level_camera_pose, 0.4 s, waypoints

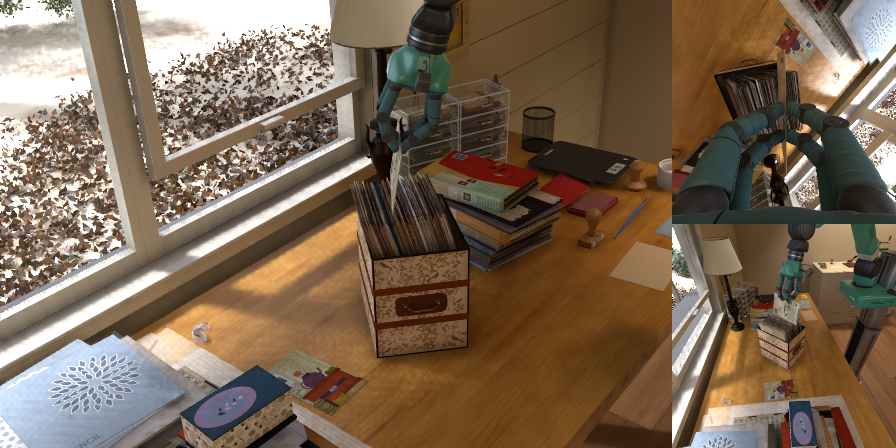R 66 477 1126, -28 96 2, -96 -28 3, 0, tips 18 -5 145, 18 6 146, -18 6 145, -18 -5 145. Camera 851, -3 48 88, 100 7 0
R517619532472596502404472503000t500500500i500500500m500500500r500500500

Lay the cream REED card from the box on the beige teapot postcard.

R491625516460591509411459520000t500521487i500470480m500470480r500528482
